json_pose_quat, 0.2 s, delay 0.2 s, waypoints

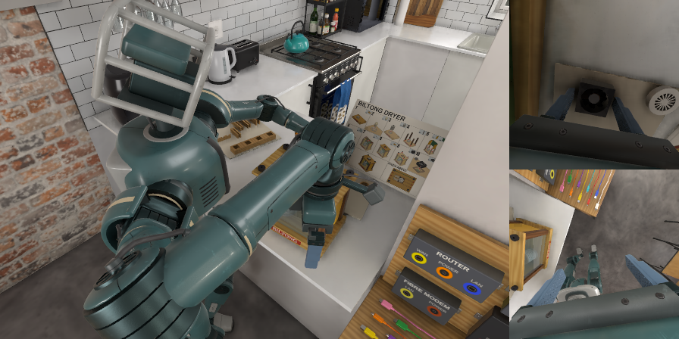R 357 -207 439, 0 0 -100, 0 -100 0, 110. L 496 363 31, 0 0 -100, 47 88 0, 69. Base. Camera 291 -570 899, -8 76 -65, 100 10 0
{"right": {"position": [0.357, -0.207, 0.439], "rotation": [0.000, -1.000, 0.000, 0.000], "gripper": 0.110}, "left": {"position": [0.496, 0.363, 0.031], "rotation": [0.000, -0.245, -0.970, 0.001], "gripper": 0.069}, "base": [0.000, 0.000, 0.000]}

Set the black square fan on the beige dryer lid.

{"left": {"position": [0.496, 0.363, 0.032], "gripper": 0.057}}
